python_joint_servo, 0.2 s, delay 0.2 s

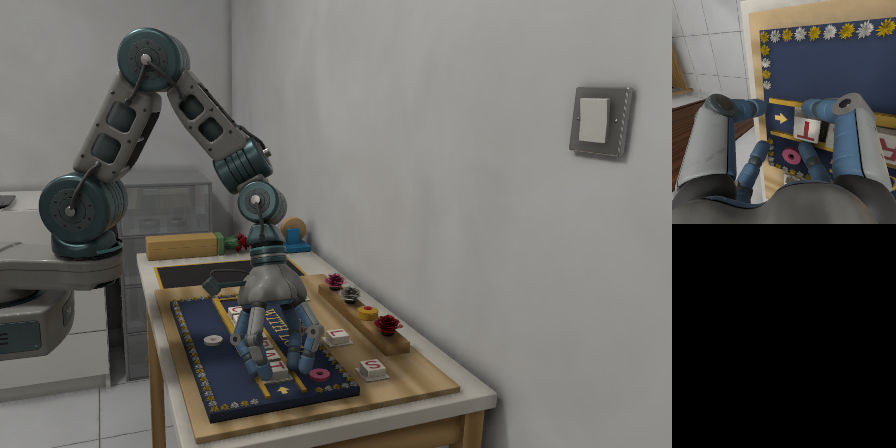R joints 19 -1 20 129 23 21 -75, 495 -273 63, 1 -38 -92, 68 68 -27, 68, tips 0 -44 158, 44 0 157, 0 43 157, -44 0 158. Torso joints 562. Camera 271 -1071 484, 36 91 -22, 93 -36 3
arm.servo_j([0.336, -0.026, 0.349, 2.257, 0.396, 0.368, -1.309])
arm.gripper.move(0.068)
arm.move_thumb(0.000, -0.044, 0.158)
arm.move_index(0.044, 0.000, 0.157)
arm.move_middle(0.000, 0.043, 0.157)
arm.move_ring(-0.044, 0.000, 0.158)
torso.move(0.562)

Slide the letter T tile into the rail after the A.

arm.servo_j([0.335, -0.027, 0.316, 2.248, 0.404, 0.408, -1.325])
arm.gripper.move(0.069)
arm.move_index(0.044, 0.000, 0.158)
arm.move_middle(0.000, 0.044, 0.158)
